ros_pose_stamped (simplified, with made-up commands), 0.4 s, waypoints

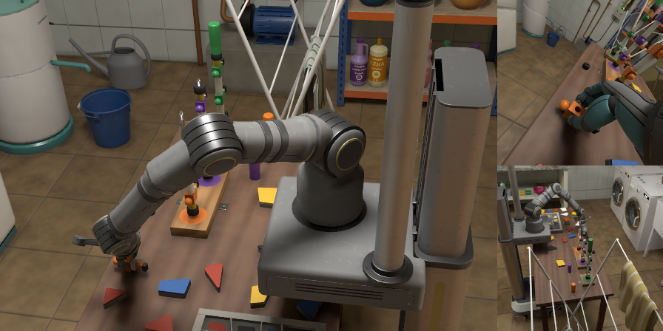R 500 49 29, 22 -3 -98, -13 -99 0, 17, tips 13 25 104, 20 54 105, 5 54 105. Base. Camera -20 1079 1069, 18 -79 -58, -98 -19 -4
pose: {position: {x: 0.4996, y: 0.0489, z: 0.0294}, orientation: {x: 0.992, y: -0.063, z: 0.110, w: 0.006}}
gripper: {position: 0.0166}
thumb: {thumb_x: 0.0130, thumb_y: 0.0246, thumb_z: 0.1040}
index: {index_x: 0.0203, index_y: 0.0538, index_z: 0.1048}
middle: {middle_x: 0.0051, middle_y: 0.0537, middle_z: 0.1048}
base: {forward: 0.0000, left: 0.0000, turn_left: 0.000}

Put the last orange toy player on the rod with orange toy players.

pose: {position: {x: 0.5195, y: 0.0003, z: 0.1101}, orientation: {x: 0.993, y: 0.052, z: 0.104, w: -0.007}}
gripper: {position: 0.0020}
thumb: {thumb_x: 0.0146, thumb_y: 0.0407, thumb_z: 0.0988}
index: {index_x: 0.0182, index_y: 0.0451, index_z: 0.1029}
middle: {middle_x: 0.0052, middle_y: 0.0449, middle_z: 0.1019}
base: {forward: 0.0000, left: -0.0002, turn_left: 0.000}
